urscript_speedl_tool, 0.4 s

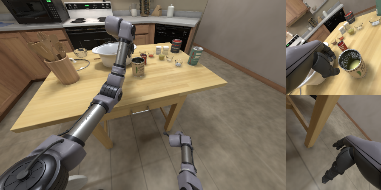R 275 842 296, 0 100 0, 74 0 67, 96, tips 15 -12 123, 26 105 124, 5 106 125, -16 106 122, -40 102 103. L -86 275 664, 3 99 14, -23 14 -96, 32, tips 15 -24 125, 23 -70 125, 5 -70 125, -13 -70 122, -33 -71 109. Base. Head 48 46. Camera 1196, 0 72 70, 100 0 0

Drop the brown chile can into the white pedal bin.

speedl(in_tool([0.000, 0.000, 0.000, 0.00, 0.00, 0.00]), a=5) # right
rq_move(0) # right
set_thumb([0.000, 0.000, 0.000]) # right
set_index([0.000, 0.000, 0.000]) # right
set_middle([0.000, 0.000, 0.000]) # right
set_ring([0.000, 0.000, 0.000]) # right
set_little([0.000, 0.000, 0.000]) # right
speedl(in_tool([0.000, 0.000, 0.000, 0.00, 0.00, 0.00]), a=5) # left
rq_move(173) # left
set_thumb([0.000, 0.000, 0.000]) # left
set_index([0.000, 0.000, 0.000]) # left
set_middle([0.000, 0.000, 0.000]) # left
set_ring([0.000, 0.000, 0.000]) # left
set_little([0.000, 0.000, 0.000]) # left
set_base([0.102, 0.074, -0.109])
set_head([0.00, 0.00])
